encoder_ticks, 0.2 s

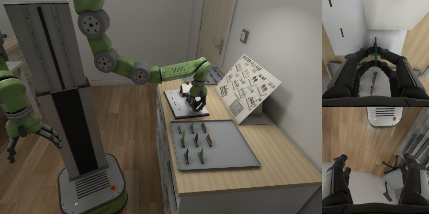R joints -14 -49 90 78 105 165 29, 366 -126 1006, 0 0 -100, 0 100 0, 126, tips 18 -74 147, 18 74 147, -18 74 147, -18 -74 147. L joints 64 10 45 48 135 128 -35, 303 644 915, 2 2 -100, 27 96 2, 0, tips 19 6 146, 18 -6 146, -18 -6 145, -18 4 146. Torso joints 774. Base. Camera 982 42 1524, -72 40 -57, 46 89 3
1887,1489,3067,2934,3240,3925,2377,126,18,-74,147,18,74,147,-18,74,147,-18,-74,147,2773,2166,2560,2598,3579,3508,1645,0,19,6,146,18,-6,146,-18,-6,145,-18,4,146,774,0,0,2048

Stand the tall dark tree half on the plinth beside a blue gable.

1888,1487,3069,2933,3240,3926,2376,126,18,-74,147,18,74,147,-18,74,147,-18,-74,147,2773,2162,2576,2596,3567,3530,1630,0,19,-18,131,18,29,123,-18,26,123,-18,-30,122,773,0,0,2048
